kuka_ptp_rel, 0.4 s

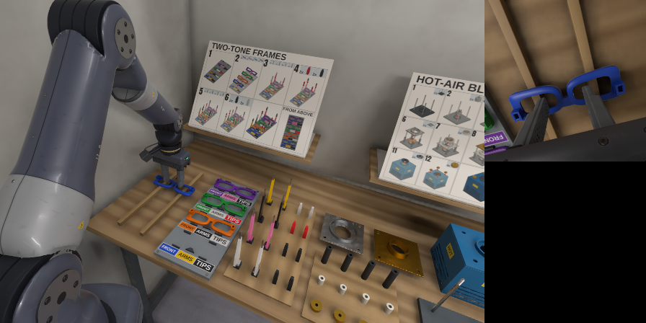R joints 18 50 80 0 49 16, 534 -153 33, 1 0 -100, 56 83 0, 46. Torso joints 494. Camera -154 -221 568, 81 -19 -55, -18 -98 8

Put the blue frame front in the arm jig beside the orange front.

PTP_REL {A1 0.03, A2 1.15, A3 0.17, A4 0.00, A5 -1.32, A6 -0.03}
